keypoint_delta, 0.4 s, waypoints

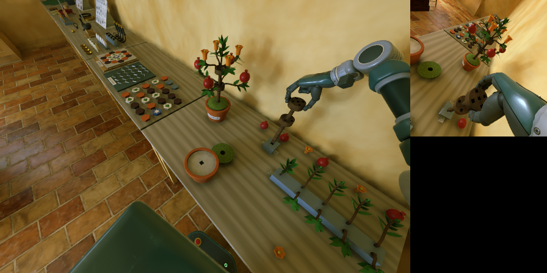R 353 377 449, 0 100 0, -66 0 76, 52, tips 15 14 124, 24 81 125, 6 81 125, -10 42 56, -22 42 51. Base. Camera 1512, 0 79 61, 100 0 0

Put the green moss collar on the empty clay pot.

R499500501490499511509499489t501518497i499491499m500491498r500500500l501499501 B500500500
